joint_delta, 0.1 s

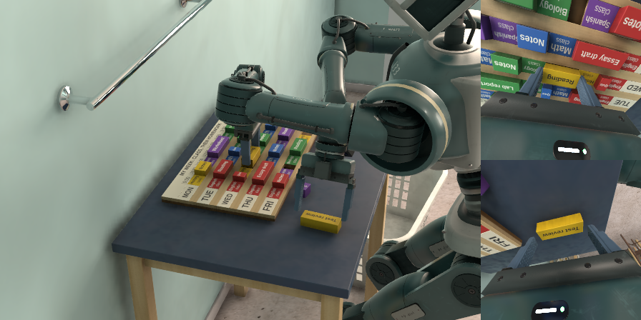R joints 90 -8 -104 110 -104 54 -156, 222 182 42, -7 40 -91, -99 -14 1, 99. L joints 96 17 -109 86 97 -73 79, 486 48 43, 1 0 -100, -22 97 0, 64. Torso joints 274. Base. Camera -343 1368 983, 47 -71 -52, -85 -53 -3

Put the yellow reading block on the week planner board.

R489498486495485491503500 L492498497497494505500488 B500500500
